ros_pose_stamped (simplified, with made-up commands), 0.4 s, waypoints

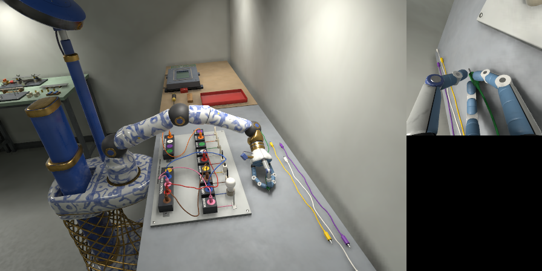R 684 -245 23, 3 -84 -55, -3 55 -84, 14, tips 0 -23 146, 11 -1 144, -12 0 144. Base. Camera 412 -934 702, 4 85 -52, 99 -9 -7
pose: {position: {x: 0.6835, y: -0.2447, z: 0.0227}, orientation: {x: -0.019, y: 0.879, z: -0.476, w: 0.006}}
gripper: {position: 0.0144}
thumb: {thumb_x: 0.0000, thumb_y: -0.0228, thumb_z: 0.1465}
index: {index_x: 0.0107, index_y: -0.0005, index_z: 0.1437}
middle: {middle_x: -0.0120, middle_y: 0.0001, middle_z: 0.1444}
base: {forward: 0.0000, left: 0.0000, turn_left: 0.000}

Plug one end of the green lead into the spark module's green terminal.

pose: {position: {x: 0.6037, y: -0.1883, z: 0.1462}, orientation: {x: -0.077, y: 0.948, z: -0.309, w: 0.008}}
gripper: {position: 0.0121}
thumb: {thumb_x: 0.0000, thumb_y: -0.0230, thumb_z: 0.1465}
index: {index_x: -0.0094, index_y: -0.0032, index_z: 0.1330}
middle: {middle_x: 0.0084, middle_y: -0.0026, middle_z: 0.1336}
base: {forward: 0.0002, left: -0.0001, turn_left: 0.000}
